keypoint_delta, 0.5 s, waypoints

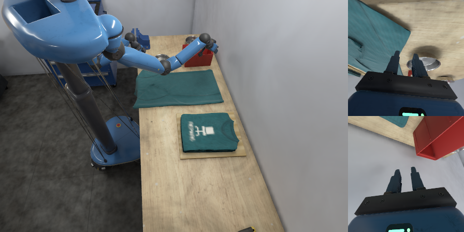R 321 883 1239, 47 72 51, -73 0 68, 28. L -193 1025 1275, 46 89 -4, 9 0 100, 35. Base. Camera 1991, 2 81 58, 100 -3 0

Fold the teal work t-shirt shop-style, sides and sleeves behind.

R525534510485497526484497510 L492525501511496489506496498 B500500500
